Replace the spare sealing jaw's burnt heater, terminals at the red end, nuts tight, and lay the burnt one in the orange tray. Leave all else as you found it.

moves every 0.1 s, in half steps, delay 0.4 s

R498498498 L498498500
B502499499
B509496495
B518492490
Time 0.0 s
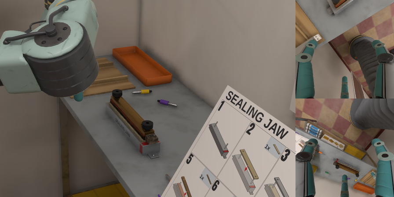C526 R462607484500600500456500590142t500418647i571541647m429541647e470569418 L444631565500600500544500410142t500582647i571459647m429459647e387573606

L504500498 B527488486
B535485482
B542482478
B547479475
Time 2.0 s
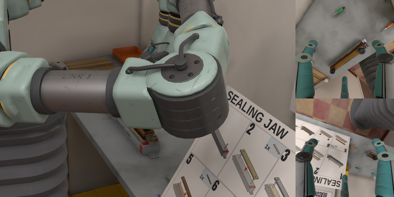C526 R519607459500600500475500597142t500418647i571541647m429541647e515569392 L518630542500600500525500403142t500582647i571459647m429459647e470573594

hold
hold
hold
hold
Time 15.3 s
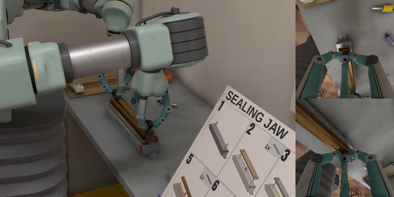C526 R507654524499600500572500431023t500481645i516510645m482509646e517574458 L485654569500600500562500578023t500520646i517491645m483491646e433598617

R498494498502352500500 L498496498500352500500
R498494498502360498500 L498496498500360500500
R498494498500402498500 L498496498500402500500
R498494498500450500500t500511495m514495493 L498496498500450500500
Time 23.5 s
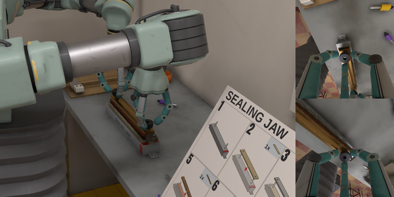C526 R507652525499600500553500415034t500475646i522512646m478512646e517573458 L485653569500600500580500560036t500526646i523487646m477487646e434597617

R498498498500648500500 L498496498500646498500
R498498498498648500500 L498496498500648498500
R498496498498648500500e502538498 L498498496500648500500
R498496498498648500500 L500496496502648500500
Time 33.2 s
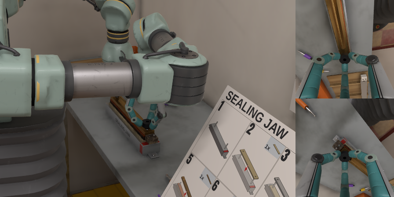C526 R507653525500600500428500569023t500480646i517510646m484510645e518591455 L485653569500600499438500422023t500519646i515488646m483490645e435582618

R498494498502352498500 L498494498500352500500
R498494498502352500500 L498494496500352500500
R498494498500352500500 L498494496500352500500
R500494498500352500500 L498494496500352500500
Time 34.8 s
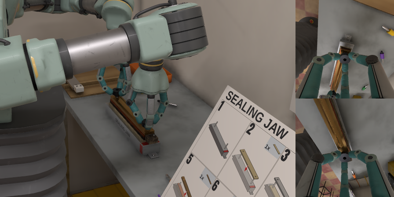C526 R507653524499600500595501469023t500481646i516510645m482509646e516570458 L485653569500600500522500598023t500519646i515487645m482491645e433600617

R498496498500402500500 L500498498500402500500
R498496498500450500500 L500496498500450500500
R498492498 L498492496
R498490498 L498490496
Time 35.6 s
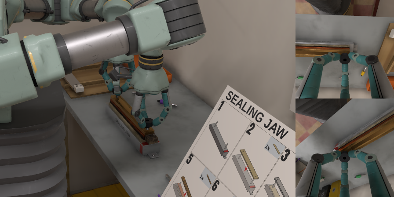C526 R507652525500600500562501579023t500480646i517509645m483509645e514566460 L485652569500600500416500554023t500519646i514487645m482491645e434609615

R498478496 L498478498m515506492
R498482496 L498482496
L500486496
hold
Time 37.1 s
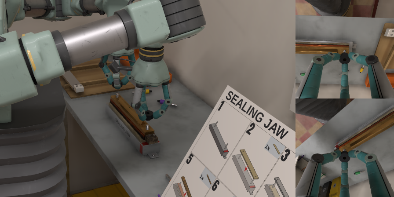C526 R507647525500600500562501578023t500480646i517509645m483509645e514563459 L485647569500600500416500554023t500519646i515487645m483491645e435606615

R474496445500520500500e515500456 L441496513
R462500428500530500500 L421498517500504500500
R459514422500536500500 L412512520500504500500i487508493m513507493
R464532428500540500500 L419530517500506500500
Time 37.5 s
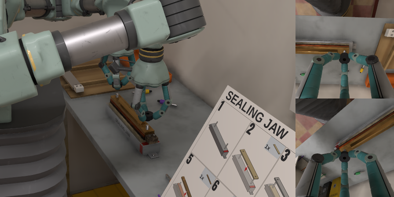C526 R507647524500600500562500578023t500480646i517509645m483509645e514563459 L484647569500600500416500554023t500519646i516487646m484490645e434606616

R474556445500538500500 L439556513500506502500
R484574464500536500500 L461576508500506502500e448510504
R490580479500526500500 L478582504e468520498
R495574489500516500500 L488576501e479520496
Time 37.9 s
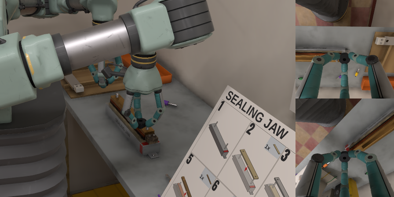C526 R502648514500600500574500567023t500480646i517509645m483509645e517562450 L473648573501600500417501556023t500519646i516487646m484490645e422605619

R495556494 L494556499e487524495
R498538496500502500500 L496536498e494516497
R498518498 L498516498
Rt500510495i491494495m510494495 L498506498t500493496i490505495m510506495
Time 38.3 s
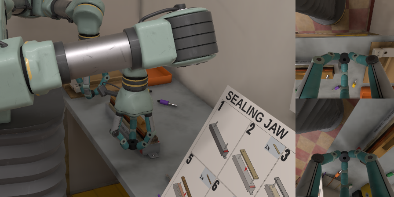C526 R498660506500600500587500550022t500480646i517509645m483509645e519570446 L464660575500600500419500558023t500519646i516488646m484490645e411606620

R498500498t500503499i497498499m503498499 L500500496t500498499i497502499m504502499
Rt500499500i501500500m499500500 Lt500501500i501500500m499500500
Rt500498500i501501500m498501500 Lt500502500i502499500m499499500
Rt500497500i502501500m497501500 Lt500503500i503498500m498498500
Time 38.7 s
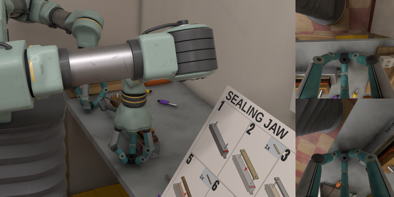C526 R498668506500600500588500547022t500480646i517509645m483509645e520577447 L464668575500600499419500558023t500519646i516488646m484490645e409609620

Rt500496500i503502500m496502500 Lt500504500i504498500m497498500
Rt500493500i506503500m494503500 Lt500506501i506498501m494496501
Ri505503501m495503501 Li506499501m495497501
hold
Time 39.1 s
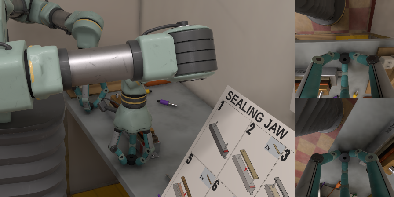C526 R498668506500600500588500547026t500479647i519510646m482510646e520577448 L464669575500600500419500558027t500521646i517487646m482490645e410609620

Lt500502500
Ri501501500
Lm499500500
hold
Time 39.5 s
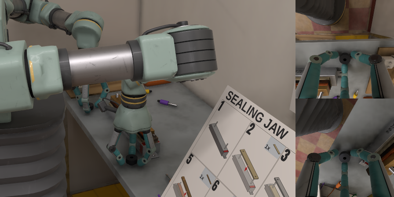C526 R498669506500600500588500547038t500472647i523513646m477513646e520577448 L464669575500600500419500558038t500527646i522485646m477486646e410609620

hold
R500492496 L498484498
R500482496 L498468498502502500500
R498464496 L500446496502508500500
R498448496 L501436494500516500500
R499430492 L503432490500534500500
R498418484 L504434483500552500500t500505500i505498500m496497500
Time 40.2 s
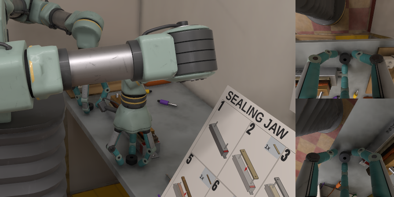C526 R498668506500600500588500547041t500471646i525514646m475514647e520577448 L464668575500600499419500558041t500529646i524485647m475486646e410609620

R499412470 L509434477500574500500t500513500i512494500m488493500
R499412456 L517436470500590500500t500514500i513493500m487493500
R499414442 L530448460500598500500
R501414434 L543466451500602500500
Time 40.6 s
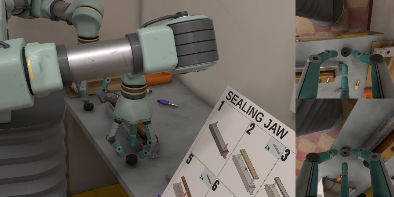C526 R498661505500600500588500547041t500471646i525514646m475514647e520571446 L464659574500600500424500565042t500529646i524485647m475486646e412605621

R498416432 L554484442500604500500
R499420434 L561496437500606500500
R497430440 L565500436500606500500
R498438448 L567502436500606500500
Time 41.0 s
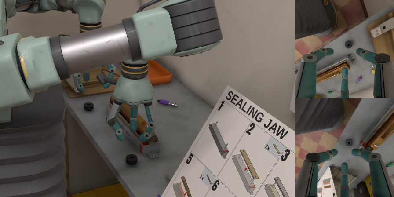C526 R498646499500600500588500547041t500471646i525514646m475514647e519560437 L467648570500600500465500594069t500543646i536479647m463479646e420601620

R499450458 L563502436500602500500
R500460466 L560502441500596498500
R497472476 L550500448500584498500
R498480484 L541500457500568498500
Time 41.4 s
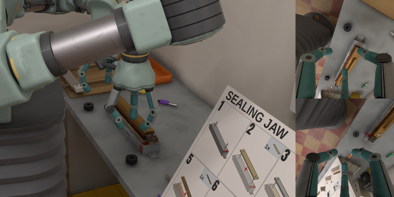C526 R498632488500600501588500547041t500471646i525514646m475514647e516550424 L477647560500600500528500596072t500544646i538478647m462478646e437600616

L529498471500548500500
L518498480500530498500
L507498489500516498500
hold
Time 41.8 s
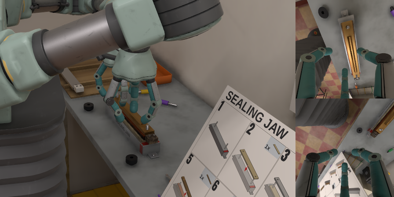C526 R498625482500600501588500547041t500471646i525514646m475514647e513545416 L488647549500600500577500564072t500544646i538478647m462478646e452598609

L498498498
hold
hold
L498508500
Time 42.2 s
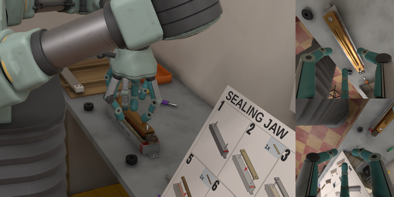C526 R498623481500600500588500547041t500471646i525514646m475514647e513545415 L493647545500600500590500544072t500544646i538478647m462478646e457596605

L498522500
L498540500
L498548498
L498544498500498502500
L500532498
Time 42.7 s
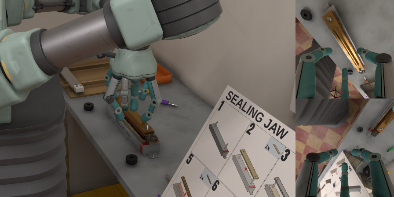C526 R498623481500600500588500547041t500471646i525514646m475514647e513545415 L493648545500600500590500543072t500544646i538478647m462478646e457596605

hold
L498504498
hold
Lt500496500i496502500m504502500
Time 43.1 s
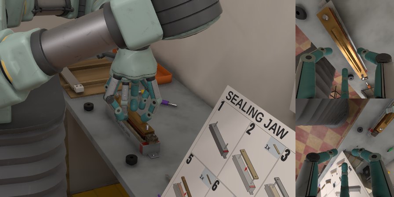C526 R498623481500600500588500547041t500471646i525514646m475514647e513545415 L493656545500600500590500544072t500544646i538478647m462478646e456601605

Lt500495500i496503500
Li496503500
Lt500495500i496503500m504502500
Lt500495500i495502500m504502500
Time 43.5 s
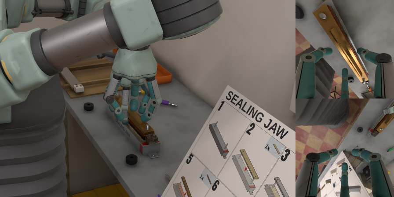C526 R498623481500600500588500547041t500471646i525514646m475514647e513545415 L493658545499600500590501544072t500544646i538478647m462478646e456602605

Lt500495500i495502500m504502500
Lt500495500i495502500m504502500
Lt500499500i496503500m504502500
L498498498t500501500i496503500m504502500
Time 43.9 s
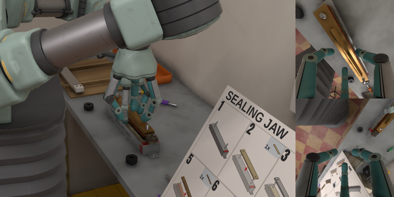C526 R498623481500600500588500547041t500471646i525514646m475514647e513545415 L493658545499600500590501544060t500538646i533481647m466481646e456602605

Li496503500m504502500
Li496503500m504502500
Li496503500
Li495502500m503502500
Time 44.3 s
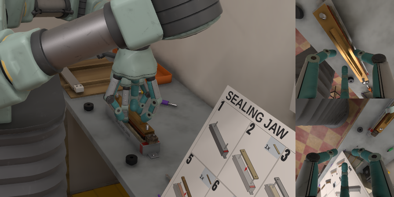C526 R498623481500600500588500547041t500471646i525514646m475514647e513545415 L493658546499600500590501544051t500534647i528484647m471483646e456602605

Li495502500m503502500
Li495502500m503502501
Li496503500m503502501
Li496503500m504502500
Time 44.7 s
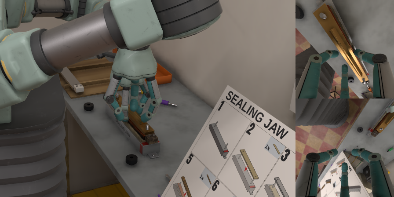C526 R498623481500600500588500547041t500471646i525514646m475514647e513545415 L493658545499600500590501544045t500536647i523487647m475485646e456602605

Li495503500m505503500
Li495503500m505503500
Li495503500m505503500
Li495503500m505503500
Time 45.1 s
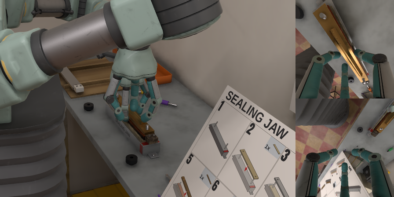C526 R498623481500600500588500547041t500471646i525514646m475514647e513545415 L493658545499600500590501544038t500536647i518490647m478488647e456602605

Li497502500m505503500
Li500500499m505503500
Lm505503499
Lm505503499
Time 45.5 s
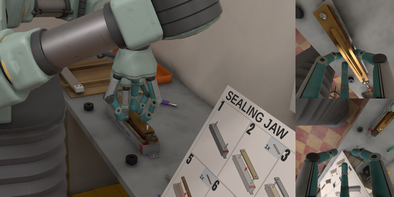C526 R498623481500600500588500547041t500471646i525514646m475514647e513545415 L493658545499600500590501544030t500536647i513493647m484491647e456602605

Lm505503499
Lm505504499
Lm505504499
Lm505504499
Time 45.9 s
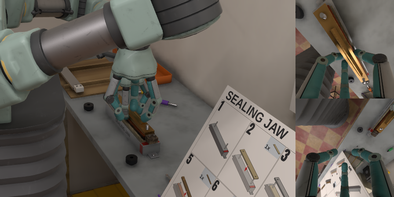C526 R498623481500600500588500547041t500471646i525514646m475514647e513545415 L493658545499600500590501544026t500536647i512493647m489493647e456602605

Lt500485496i484510490m517512488
R498498498 Lt500470487i468519473m532520469
L500496500t500460478i462523458m538525452
Lt500462479i464522460m536524454
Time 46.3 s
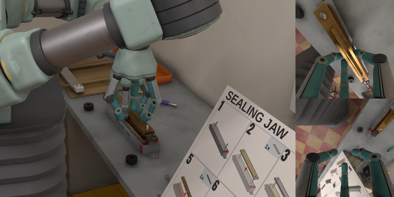C526 R498623481500600500588500547041t500471646i525514646m475514647e513545415 L493658545499600500590501544024t500536647i512493646m492494648e456602605

Lt500462479m537525454
Lt500463480m536525455
hold
hold
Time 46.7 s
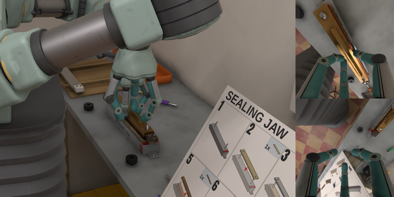C526 R498623481500600500588500547041t500471646i525514646m475514647e513545415 L493658545499600500590501544015t500532645i506495644m497494645e456602605

hold
L498492498
L498490498
L498488498
L498486498
L498482498
L498480498
L498482498
L498486498
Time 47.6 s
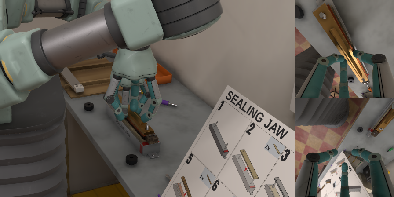C526 R498623481500600500588500547041t500471646i525514646m475514647e513545415 L493658545499600500590501544015t500532645i506494644m497494645e456602605

L498484498
hold
L498490498
L498494498500500498500
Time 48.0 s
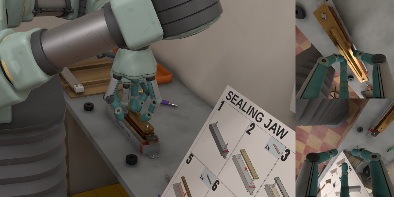C526 R498623481500600500588500547041t500471646i525514646m475514647e513545415 L493656545499600500590501544015t500532645i506494644m497495645e456601605

hold
hold
L500490498
L500484498
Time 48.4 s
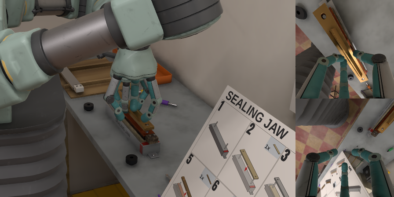C526 R498623481500600500588500547041t500471646i525514646m475514647e513545415 L493655545499600500590501544015t500532645i506494644m497495645e457600605

L500478498
L500474498
L500474498
L498476498
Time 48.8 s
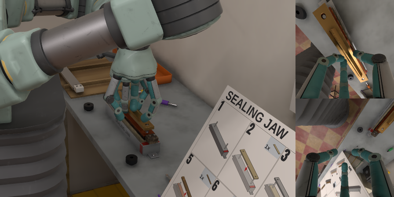C526 R498623481500600500588500547041t500471646i525514646m475514647e513545415 L493655545500600500590501544015t500532645i506494644m497495645e456601605

L498484496
hold
hold
hold
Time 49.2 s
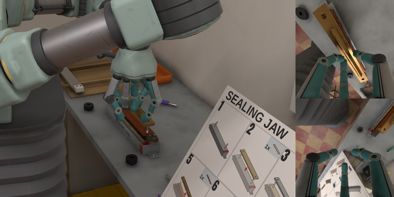C526 R498623481500600500588500547041t500471646i525514646m475514647e513545415 L493652546500600500590500544015t500532645i506494644m497495645e457599605

L493494513
L485494532
L471492568500498500500
L459492597
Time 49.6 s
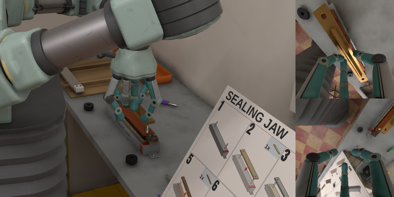C526 R498623481500600500588500547041t500471646i525514646m475514647e513545415 L493651545500600500590501544015t500532645i506494644m497495645e457598605

L448492625
L441492639502500500500
L442492645
L442492645502500502500
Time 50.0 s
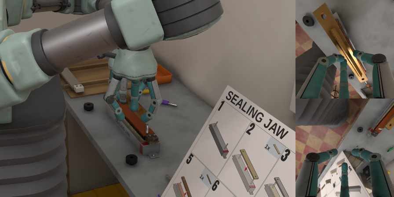C526 R498624481500600500588500547041t500471646i525514646m475514647e513545415 L490650553499600500590501544015t500532645i506494644m497495645e452597609

L442492645
L442492643
L444494645
L448498647
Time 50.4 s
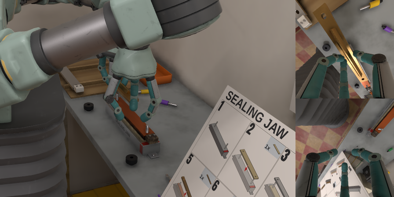C526 R498623481500600500588500547041t500471646i525514646m475514647e513545415 L481650577499600500589501545015t500532645i506494644m497495645e429593619

L458510648
L470522646
L485532633
L495538617
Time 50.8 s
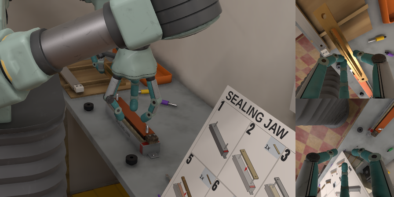C526 R498623481500600500588500547041t500471646i525514646m475514647e513545415 L471650603498600499589502545015t500532645i506494644m497495645e406589623

L502542588
L503546560
L501540530
L499530510
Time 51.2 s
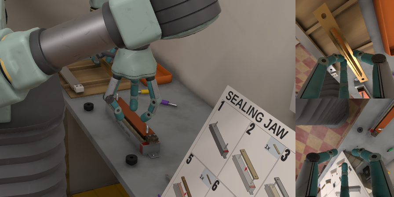C526 R498623481500600500588500547041t500471646i525514646m475514647e513545414 L466655629498600499589502545015t500532645i506494644m497495645e397588623

L498514500
L500506498t500471487i471519473m530521469
L500500496t500490497i489507493m512508492
Lt500501500i501500500m499500500
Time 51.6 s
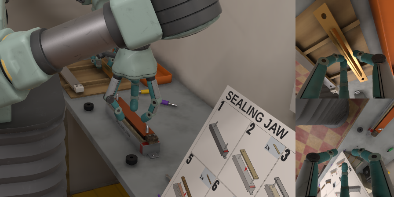C526 R498623481500600500588500547041t500471646i525514646m475514647e513545414 L467664640498600499589502545015t500532645i506494643m497495645e400590623

Lt500502500i501499500m498499500
Lt500503500i502499500m497499500
Lt500503500i503499500m497499500
Lt500513501i519490502m481491500
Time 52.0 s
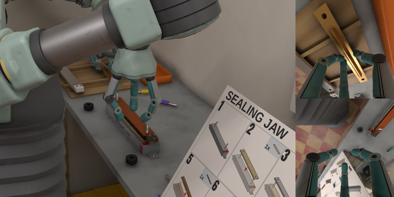C526 R498623481500600500588500547041t500471646i525514646m475514647e513545414 L467666640499600500589501545017t500533646i507494644m497494646e401591623

Lt500514501i528486501m467485499
Lt500509500i523489501m472487499
Lt500501500i512494500m485493500
Lt500496500m497499500
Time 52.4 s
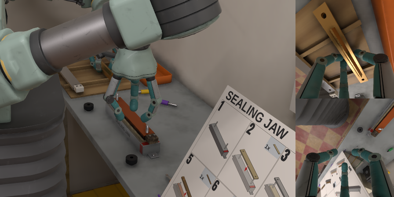C526 R498623481500600500588500547041t500471646i525514646m475514647e513545415 L467666640499600500589501545025t500537646i510492644m493492646e401591623

Lt500494501i500500501m501501501
Lt500494500
Lt500495500
hold
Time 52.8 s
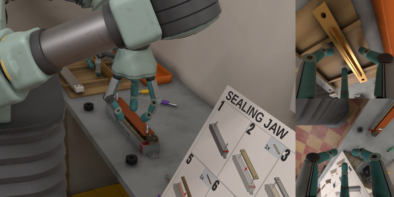C526 R498623481500600500588500547041t500471646i525514646m475514647e513545415 L467666640499600500589501545070t500547646i534480646m465479646e401591623

Lt500499500
L500494498t500504500i504498500m496498500
L500482498
L500466496
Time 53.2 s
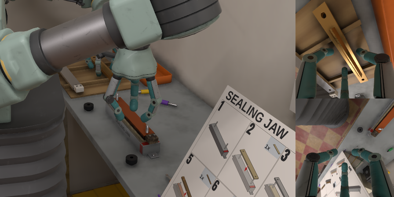C526 R498623481500600500588500547041t500471646i525514646m475514647e513545415 L467666640499600500589501545064t500540647i534480647m466480647e401591623

L500448482
L504440463500500498500
L508448433
L514460406
L520468373
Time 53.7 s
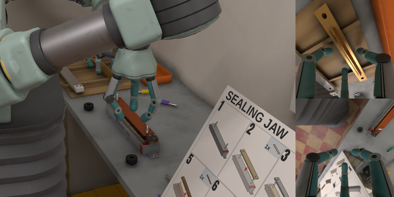C526 R498623481500600500588500547041t500471646i525514646m475514647e513545415 L467664640499600500589501545071t500544647i537478647m463478647e401591623

L525468350
L530470338500502500500e555502502
L532474333
L538480335
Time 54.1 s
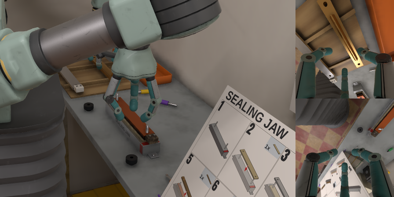C526 R498623481500600500588500547041t500471646i525514646m475514647e513545415 L469656630500600500589500545072t500544647i538478647m462478647e399589623

L544486334
L548494336
L552498337
L551500343
